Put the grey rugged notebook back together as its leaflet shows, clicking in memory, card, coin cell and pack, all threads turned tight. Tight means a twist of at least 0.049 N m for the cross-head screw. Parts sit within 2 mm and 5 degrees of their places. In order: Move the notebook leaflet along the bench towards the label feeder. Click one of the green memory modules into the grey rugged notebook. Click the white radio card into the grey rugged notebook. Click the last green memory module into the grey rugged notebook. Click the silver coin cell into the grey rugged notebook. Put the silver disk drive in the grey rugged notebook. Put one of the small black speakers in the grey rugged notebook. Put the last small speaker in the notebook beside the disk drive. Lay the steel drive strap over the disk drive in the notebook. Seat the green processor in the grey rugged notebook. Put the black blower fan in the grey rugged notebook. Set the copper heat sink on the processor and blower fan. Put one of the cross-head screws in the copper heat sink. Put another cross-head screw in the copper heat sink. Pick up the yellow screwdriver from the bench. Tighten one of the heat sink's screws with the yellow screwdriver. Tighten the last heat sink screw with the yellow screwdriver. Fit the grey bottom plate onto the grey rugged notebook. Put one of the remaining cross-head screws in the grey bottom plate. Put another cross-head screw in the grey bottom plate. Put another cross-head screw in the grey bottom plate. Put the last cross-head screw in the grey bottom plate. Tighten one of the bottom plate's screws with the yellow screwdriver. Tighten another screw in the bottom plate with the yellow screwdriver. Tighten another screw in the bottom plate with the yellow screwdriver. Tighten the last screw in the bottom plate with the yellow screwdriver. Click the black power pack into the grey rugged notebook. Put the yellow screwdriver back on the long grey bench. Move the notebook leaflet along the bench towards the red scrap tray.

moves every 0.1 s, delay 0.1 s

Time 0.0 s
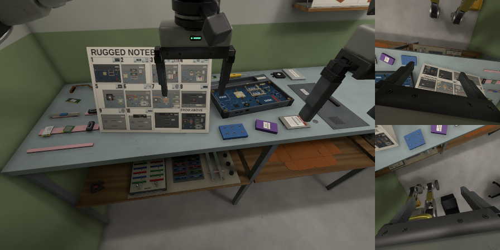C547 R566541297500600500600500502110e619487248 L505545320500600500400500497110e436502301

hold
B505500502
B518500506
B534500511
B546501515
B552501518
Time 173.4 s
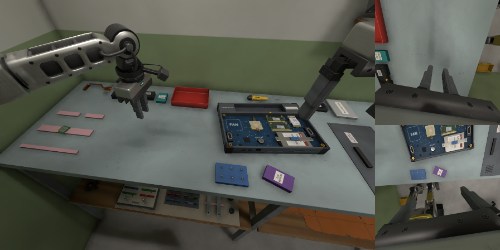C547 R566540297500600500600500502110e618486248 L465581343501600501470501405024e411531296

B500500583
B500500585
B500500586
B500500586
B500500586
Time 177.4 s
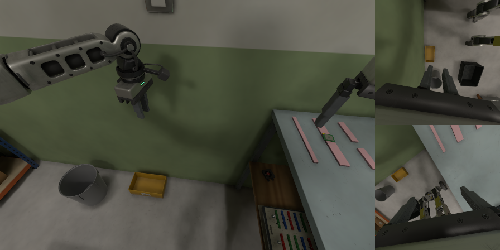C547 R583553296499600500587500450110e628503241 L466581343501600501470501405024e411531296

R534526498500532499500
R533526498500531500500e497575495
R534527497499533500500e495541483
R543532495499540499500e496525471
R550537496500545499500e496517468
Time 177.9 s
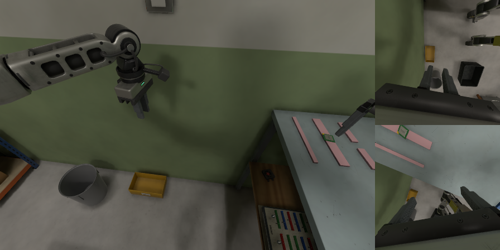C546 R601567295499600500542500409110e630540237 L466581343501600501470501405024e411531296

R553538497500547499500e498502468
R552537497500547499500e497502476
R549534497500545499500e496507484
R543531497500540499500
R531523498500529499500
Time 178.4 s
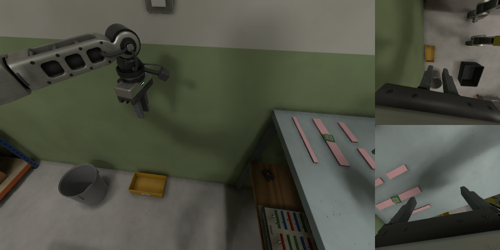C547 R627587293499600500461500408110e628546223 L466581343501600501470501405024e411531296

R520514499500518499500
R510506500500508499500
hold
hold
hold
hold
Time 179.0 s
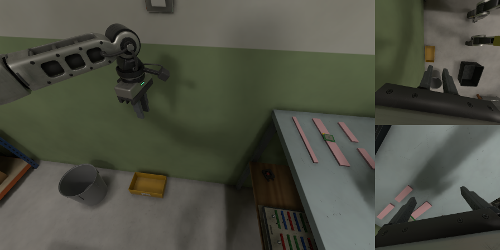C547 R635592293500600500441500420110e627547222 L466581343501600501470501405024e411531296

R499500506500506500460
R499500514500513500460
R498500526500522500460
R498501536500530500477
R497500541500536500500
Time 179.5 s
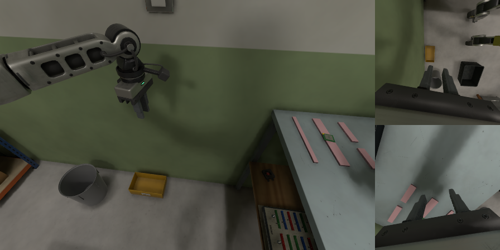C546 R634592301500600500423500436047e629543227 L466581343501600501470501405024e411531296

R498499541501539500500e503432546
R499499543501541499500e492434554
R498501547501542500500
R496504546501539500500
R496505539501534500500
